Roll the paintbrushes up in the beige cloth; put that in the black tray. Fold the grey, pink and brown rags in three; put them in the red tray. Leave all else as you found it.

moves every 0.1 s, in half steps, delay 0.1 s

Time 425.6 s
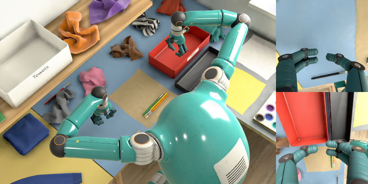C555 R539856568500600500570500428018t500482629i512517630m488517631e614805565 L444886483500600501587500549018t500518629i512483631m488483631e410820417

L490500465500492500500 B502500478
L489500463500490500500 B502500477
L489500463499490498500 B502500477
L489500463497490499500 B502500476
L488500461498490501500 B502500476
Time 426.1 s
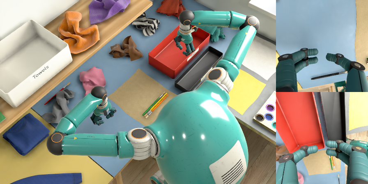C555 R550856569500600500563500423018t500482629i512517630m488517631e624805559 L444886483501600500587499549018t500518629i512483631m488483631e408818419

L490500460500492500500 B502500476
L489500463500492500500 B502500477
L490502465500490500500 B502500477
L490502465500490500500 B502500477
L491500466500492500500 B502500478
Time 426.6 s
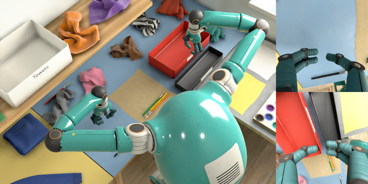C555 R560856569500600500556500417018t500482629i512517630m488517631e634805553 L444886483500600500587500549018t500518629i512483631m488483631e406814420

L491500466500492500500 B502500479
L490500469500492500500 B502500481
L492500473500494500500 B502500482
L493500474500494500500 B502500484
L492500477500494500500 B501500485
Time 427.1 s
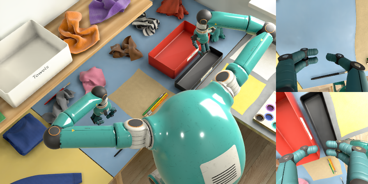C555 R569856569500600500550500413018t500482629i512517630m488517631e641805548 L444886483500600500587500549018t500518629i512483631m488483631e406811421

L494500481500496500500 B501500487
L495500482500496500500 B501500489
L495500487 B501500492
L497500490499498498500 B501500494
L498500492 B500500495
